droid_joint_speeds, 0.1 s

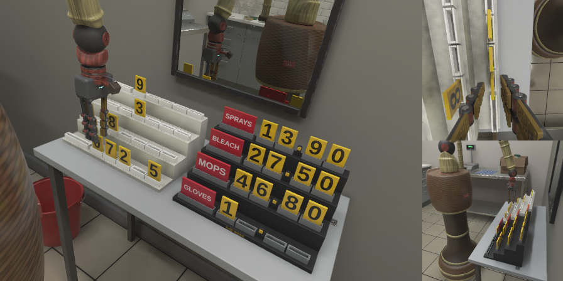R joints -39 38 44 78 1 19 -67, 460 347 829, 0 1 -100, -96 -26 -1, 30. Torso joints 389. Base. Camera 131 -399 1272, 65 58 -49, 71 -69 13

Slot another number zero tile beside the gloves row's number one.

[0.00, 0.10, 0.01, -0.07, 0.00, -0.04, 0.00, 0.86, 0.000, 0.000, 0.000, 0.00]
